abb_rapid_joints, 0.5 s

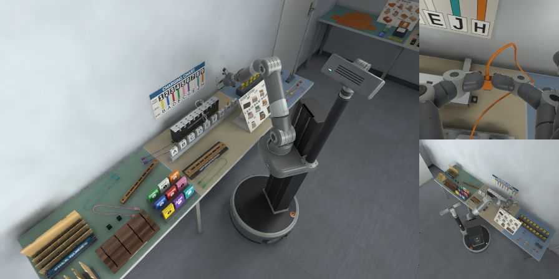R joints 83 34 -3 102 93 29 -44, 233 -730 256, 45 -65 -61, -78 -62 9, 8, tips 0 -18 159, 30 95 176, 0 13 160, -30 95 176. Torso joints 799. Base. Camera 705 797 1442, -16 -63 -76, -97 25 0
MoveAbsJ [82.8,34.3,-2.9,101.8,93.4,28.7,-43.7], vmax, fine, tool0;
g_MoveTo 7.9;
Set_thumb [0.0,-18.5,158.6];
Set_index [30.3,94.7,176.1];
Set_middle [0.0,12.8,160.2];
Set_ring [-30.3,95.0,175.9];
Set_torso [798.6];
Set_base [0.0,0.0,0.0];

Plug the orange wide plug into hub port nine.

MoveAbsJ [74.5,40.9,-3.8,105.3,127.1,31.9,-62.3], vmax, fine, tool0;
g_MoveTo 0.0;
Set_thumb [0.0,-4.5,149.6];
Set_index [30.3,94.4,176.2];
Set_middle [0.0,-9.3,146.2];
Set_ring [-30.3,94.8,176.1];
